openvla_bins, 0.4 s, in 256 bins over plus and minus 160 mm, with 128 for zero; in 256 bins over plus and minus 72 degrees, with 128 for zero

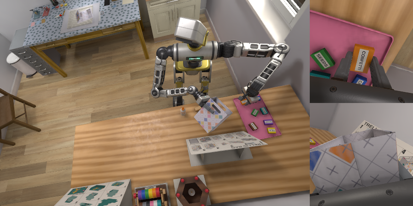R 385 47 1057, 58 65 -49, -72 13 -69, 80. L 629 -11 1158, 16 43 89, -24 -86 46, 34. Base. Camera 1178, -16 -43 -89

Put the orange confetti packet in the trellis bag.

128 128 128 128 128 128 181 110 118 101 123 119 127 75 128 128 128
